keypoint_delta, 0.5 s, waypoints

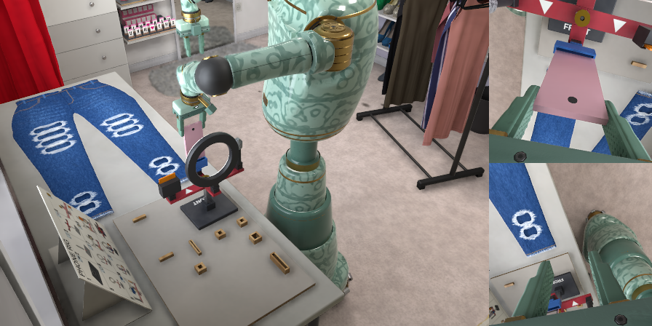R -199 684 1559, 0 100 0, 89 0 46, 41. L -192 807 1232, -10 98 16, -81 1 -58, 68. Base. Camera 1144, -1 61 79, 100 2 0

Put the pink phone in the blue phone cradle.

R500500500 L499511502505500503495500496 B500500500
